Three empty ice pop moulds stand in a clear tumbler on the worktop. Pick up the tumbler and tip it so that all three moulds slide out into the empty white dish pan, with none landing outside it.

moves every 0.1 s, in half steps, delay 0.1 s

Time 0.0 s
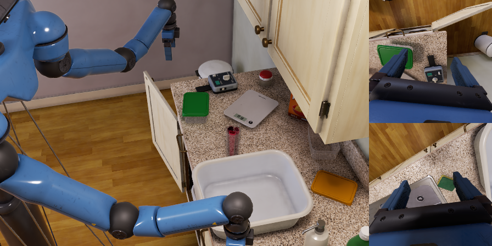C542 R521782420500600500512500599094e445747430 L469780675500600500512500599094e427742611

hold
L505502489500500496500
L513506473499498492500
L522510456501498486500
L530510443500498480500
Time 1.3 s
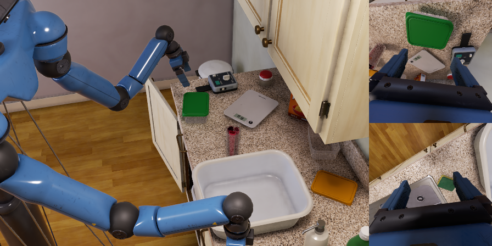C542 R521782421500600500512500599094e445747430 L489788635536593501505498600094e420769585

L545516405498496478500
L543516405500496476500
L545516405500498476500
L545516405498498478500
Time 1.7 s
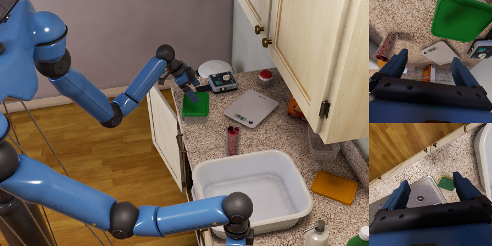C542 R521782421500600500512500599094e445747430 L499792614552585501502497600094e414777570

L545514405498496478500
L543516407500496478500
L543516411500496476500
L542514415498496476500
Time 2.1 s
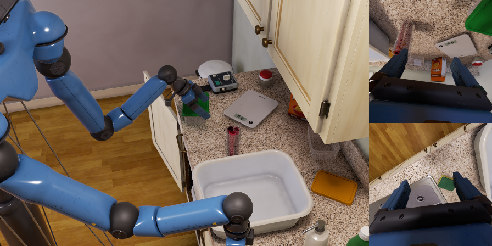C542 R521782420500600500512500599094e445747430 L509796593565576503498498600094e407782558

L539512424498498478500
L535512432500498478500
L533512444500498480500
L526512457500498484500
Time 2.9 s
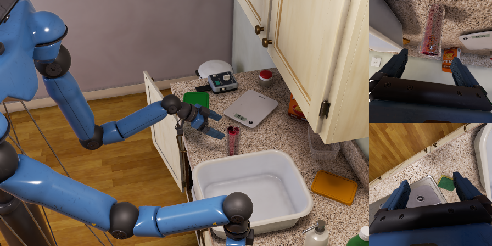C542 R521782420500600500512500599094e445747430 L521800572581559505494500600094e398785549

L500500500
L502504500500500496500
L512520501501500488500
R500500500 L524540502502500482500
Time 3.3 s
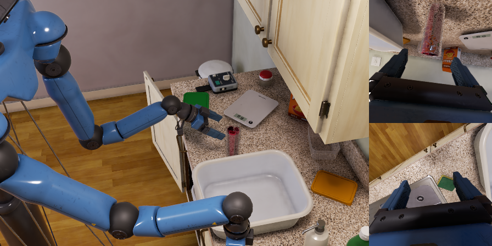C542 R521782420500600500512500599094e445748430 L521801572582557504494500600094e398785549

L536554502502500478500
L547560503502500478500
L551552503502500478500
L549538503500500478462
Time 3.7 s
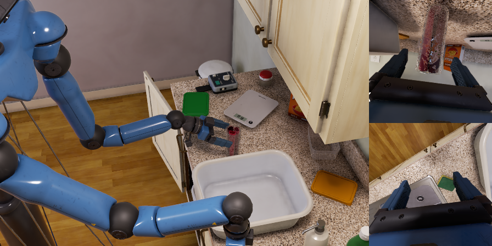C542 R521782420500600500512500599094e445747430 L530813572590543505495500600094e399785549

L539524504
L526514503502500496500
L512504501
hold
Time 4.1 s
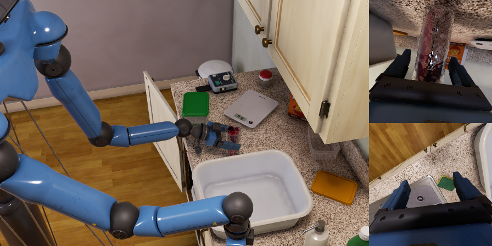C542 R521782420500600500512500599094e445747430 L538818573593536505495500600076e406783551

hold
hold
hold
L500498500500500500493
L500498500500500500504
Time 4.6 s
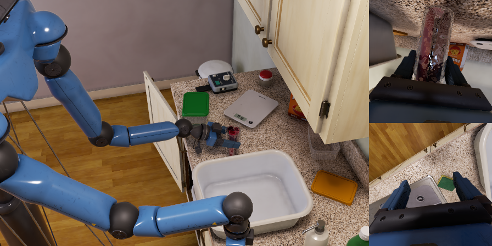C542 R521782420500600500512500599094e445747430 L538818573593536505495500600061e407783551

hold
hold
hold
L500496500
L500480500
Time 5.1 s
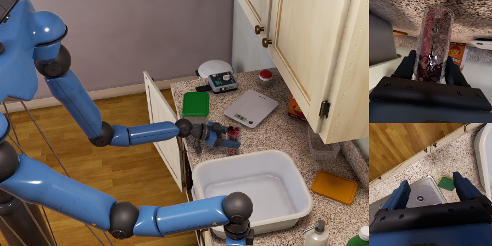C542 R521782420500600500512500599094e445747430 L538818573593536505495500600061e407783551

L498458500
L498432500
L500410498
L501398492
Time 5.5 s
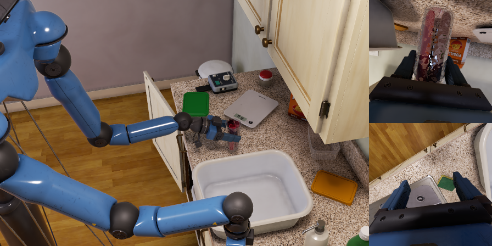C542 R521782420500600500512500599094e445747430 L538807573593536505495500600061e405783551

L504398483502500500500
L513412467512504499500
L519430448524508496500
L525448429530510495500
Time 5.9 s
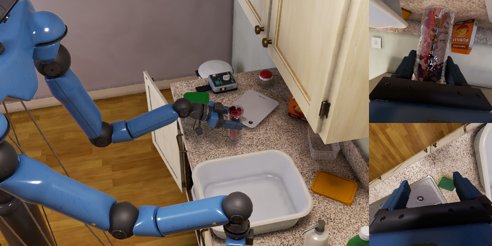C542 R521782421500600500512500599094e445747430 L540786568594535506496493600061e407783550

L528462417534510495500
L529474407535510492500
L530486400535510492500
L532496400536510494500
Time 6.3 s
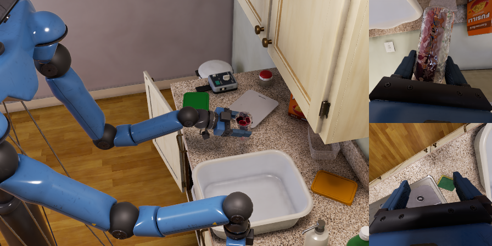C542 R521782420500600500512500599094e445747430 L546779549595529507503468595061e412782546

L532502402536510494500
L529508409536512494500
L526510415536512494500
L521510430534510495500
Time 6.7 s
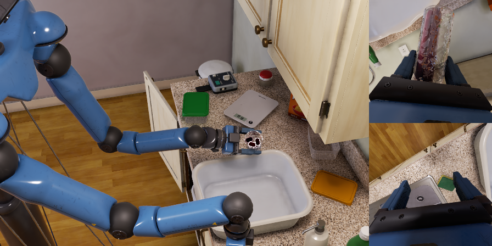C542 R521782420500600500512500599094e445747430 L553780528597523507508443582061e418779540

L517510446530508495500
L509504469518506498500
hold
L498498500
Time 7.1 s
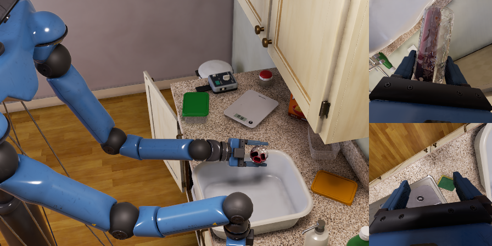C542 R521782420500600500512500599094e445747430 L556781518598519505510429570061e421777535

hold
hold
hold
L503516492510502499500
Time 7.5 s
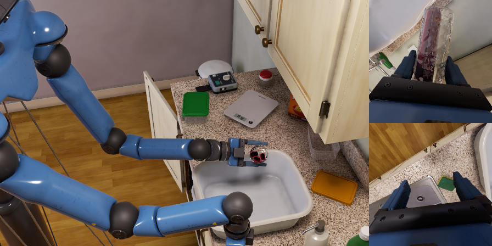C542 R521782421500600500512500599094e445747430 L556781518598519505510429570061e421777536

L506536481522504500500
L507548473530506501500
L507550471534506503500
L507548473534506503500
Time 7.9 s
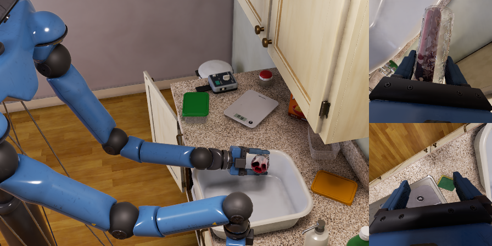C542 R521782420500600500512500599094e445747430 L557790514598519505513418556061e423777534

L506540475536508502500
L503524488545508504500
L500506498555510503500
L498498500565512504500
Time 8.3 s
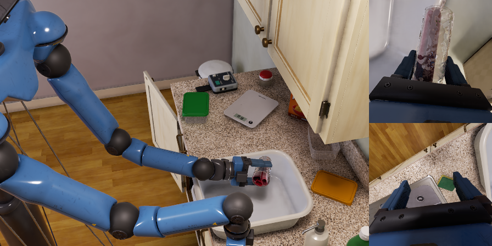C542 R521782420500600500512500599094e445747430 L559797510598519506517405526061e426775532

L498498500571514505500
L500498500575514505500
L500498500575514505500
L500500500575516505500
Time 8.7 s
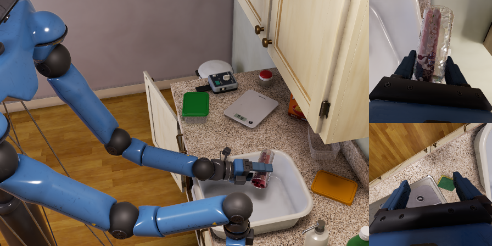C542 R521782420500600500512500599094e445747430 L559797510598519506520406471061e426775532

L500500500573514503500
L498500500560512502500
L498498500547510503500
L498498502526504501500
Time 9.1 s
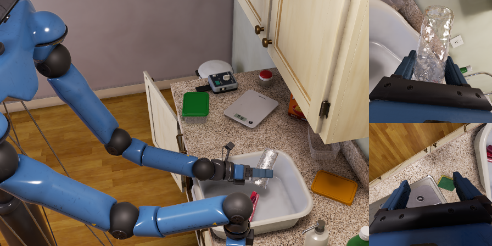C542 R521782420500600500512500599094e445747430 L559797509598519505517433428061e426775532

hold
hold
hold
hold
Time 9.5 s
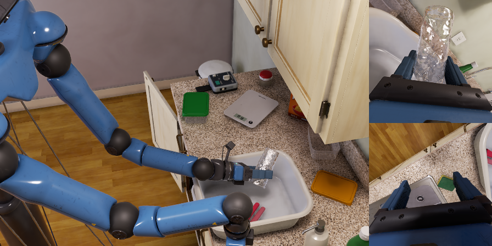C542 R521782420500600500512500599094e445747430 L558797510598519506516438423061e426775532

L500498500474496499500
L500498500445490497500
L500500500423486496500
L500500500411482495500
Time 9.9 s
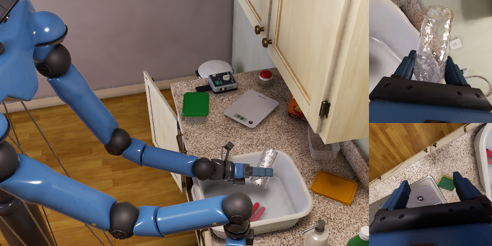C542 R521782420500600500512500599094e445747430 L559797510598519505519419444061e426775532

L498500500405482495500
L498498498403482496500
L500498500413484495500
L498496504427486495500
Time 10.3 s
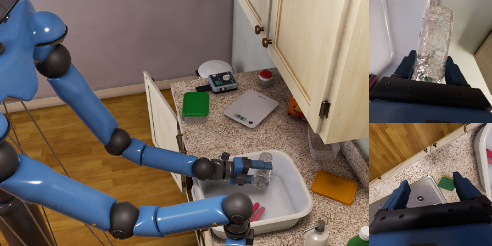C542 R521782420500600500512500599094e445747430 L558797510598519505518403513061e426775532

L494480519444486500500
L488462537456488502500
L482450556462490502500
L477446569464490502500
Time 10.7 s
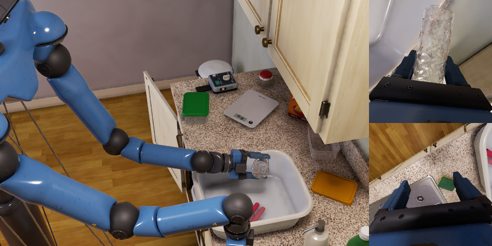C542 R521782420500600500512500599094e445747430 L557791515597521506515416553061e424776533

L474448581464490504500
L471458589464490504500
L469478596464488502500
L470498598464488502500
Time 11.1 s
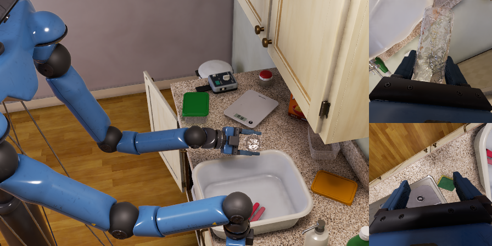C542 R521782420500600500512500599094e445747430 L551781534596526507512434575061e417780540

L469522596464490502500
L471540591464490504500
L472554585464488504500
L474566579464488504500
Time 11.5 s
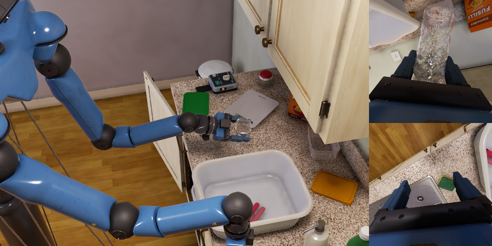C542 R521782420500600500512500599094e445747430 L544787554595530507506458591061e410782546

L475572571464488502500
L478576563464490502500
L483576550466490503500
L486572538470490503500
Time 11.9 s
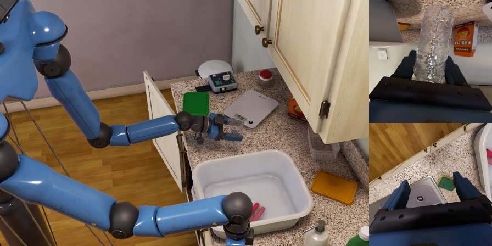C542 R521782420500600500512500599094e445747430 L539804569594533506499485599061e406783549

L492562521478494502500
L497550506486496501500
L500532500
L500518498498500500500
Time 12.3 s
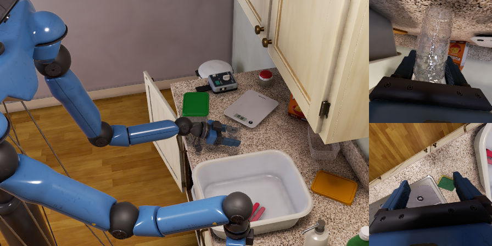C542 R521782421500600500512500599094e445747430 L538816573593536506494499600061e406783551

hold
L498502500
hold
hold
L500498500500500500533
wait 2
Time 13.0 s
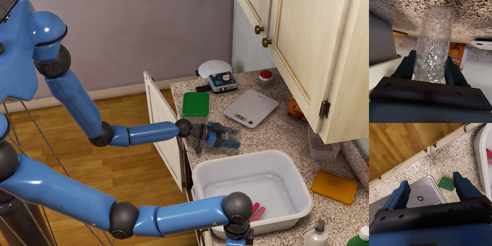C542 R521782420500600500512500599094e445747430 L538818573593536505495500600061e407783551

hold
hold
hold
L496498498
